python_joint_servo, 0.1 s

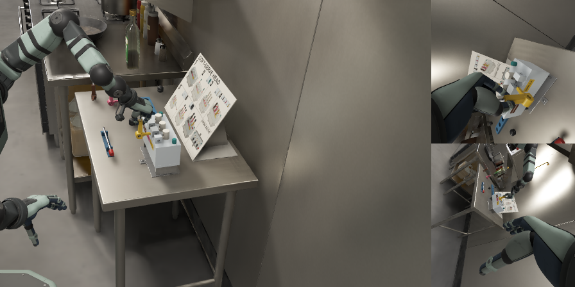R joints 126 102 95 111 85 -43 -137, 344 -382 1133, 33 16 -93, 31 91 27, 81, tips 13 -10 103, 18 89 104, 3 90 105, -11 90 102. L joints 134 12 46 98 72 -1 -6, 544 192 1068, -9 33 -94, -97 -26 1, 4, tips 13 -26 105, 13 -47 106, 6 -38 53, -9 -36 47. Torso joints 764. Base. Camera 586 -1230 1954, 13 82 -56, 99 -9 10
right.servo_j([2.194, 1.775, 1.662, 1.932, 1.475, -0.758, -2.395])
right.gripper.move(0.081)
right.move_thumb(0.013, -0.010, 0.103)
right.move_index(0.018, 0.089, 0.104)
right.move_middle(0.003, 0.090, 0.105)
right.move_ring(-0.011, 0.090, 0.102)
left.servo_j([2.334, 0.204, 0.811, 1.719, 1.257, -0.023, -0.107])
left.gripper.move(0.004)
left.move_thumb(0.013, -0.026, 0.105)
left.move_index(0.013, -0.047, 0.106)
left.move_middle(0.006, -0.038, 0.053)
left.move_ring(-0.009, -0.036, 0.047)
torso.move(0.764)
base.move(0.000, 0.000, 0.000)

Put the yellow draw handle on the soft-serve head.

right.servo_j([2.192, 1.777, 1.659, 1.932, 1.472, -0.757, -2.396])
left.servo_j([2.327, 0.165, 0.738, 1.654, 1.184, -0.046, -0.121])
left.gripper.move(0.000)
left.move_thumb(0.014, -0.038, 0.101)
left.move_index(0.015, -0.036, 0.102)
torso.move(0.765)
